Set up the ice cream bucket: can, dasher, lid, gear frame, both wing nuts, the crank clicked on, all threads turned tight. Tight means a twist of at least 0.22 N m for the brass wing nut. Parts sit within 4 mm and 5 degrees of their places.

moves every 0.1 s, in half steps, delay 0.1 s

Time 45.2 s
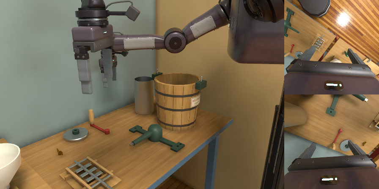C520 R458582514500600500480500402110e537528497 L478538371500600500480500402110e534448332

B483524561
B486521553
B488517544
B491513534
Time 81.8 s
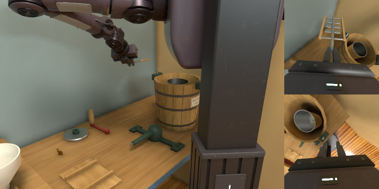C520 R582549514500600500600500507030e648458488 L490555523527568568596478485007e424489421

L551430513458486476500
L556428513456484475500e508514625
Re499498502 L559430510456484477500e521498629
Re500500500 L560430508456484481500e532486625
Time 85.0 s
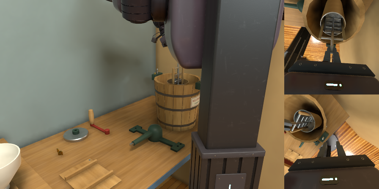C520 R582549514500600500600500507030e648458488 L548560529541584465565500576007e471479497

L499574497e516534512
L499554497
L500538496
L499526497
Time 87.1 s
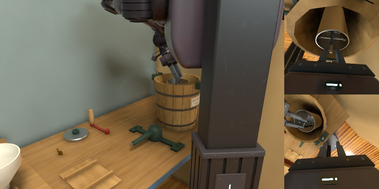C520 R582549514500600500600500507030e648458488 L547579529541584465565500576026e474487499

hold
hold
hold
L495480502
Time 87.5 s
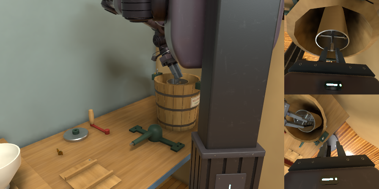C520 R582549514500600500600500507030e648458488 L547579529541584465565500576026e474487499

L484460506499498502530
L467448509497492505500
L446446506495484511500
L421466498492470518500
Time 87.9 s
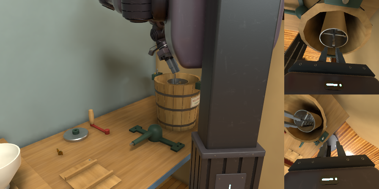C520 R582549514500600500600500507030e648458488 L540569531539585466560504580031e469481496

L402492487489460524500
L391516478488454525500e439498465
L389532472490452526500e439504460
L391540469492452527500e440514459
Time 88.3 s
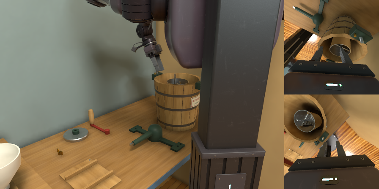C520 R582549514500600500600500507030e648457488 L520570528535589471532518593056e458480490

L392542467490450526500e445514457
L395544469491450524500
L397546470493450523500
L395548469496450522500
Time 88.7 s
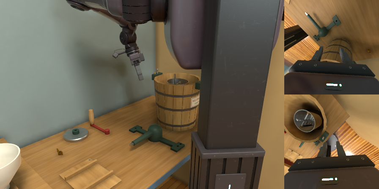C520 R582549514500600500600500507030e648458488 L494581521527594477485527595056e442484476

L394550468496450522500
L398548468496448522500
L398548468497448521500e472514456
L398550468500448520500e473516454
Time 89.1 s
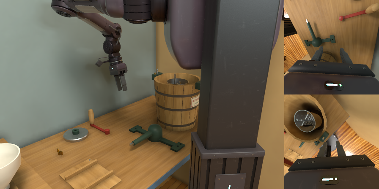C520 R582549514500600500600500507030e648458488 L470593514519597484445524580056e433489464

L400550469500448518500e474528452
L398550468500446518500
L400548469503446517500
L400548469504446515500
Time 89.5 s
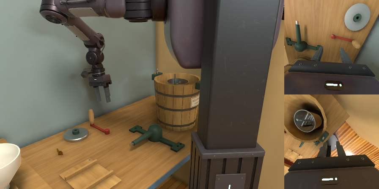C520 R582549514500600500600500507030e648458488 L447604507511599491415514550056e428494453

L398548468504446515500
L400546469507448514500
L403544470507450514500
L421534476506458511500
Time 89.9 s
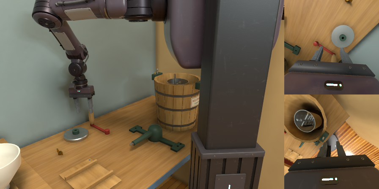C520 R582549514500600500600500507030e648458488 L424615501503600497401503512056e426497446

L441524484506468507500
L469510490503482504500
hold
hold
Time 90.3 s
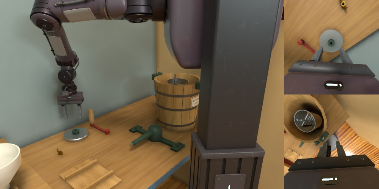C520 R582549514500600500600500507030e648458488 L416619498500600499400500497056e426498444

hold
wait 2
L503498499
L504498500
hold
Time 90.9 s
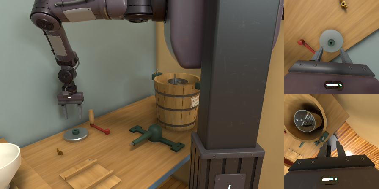C520 R582549514500600500600500507030e648458488 L416619499500600499400500497056e426498445

hold
hold
Re495494506 L502514496e506500520
L502534496502500501500
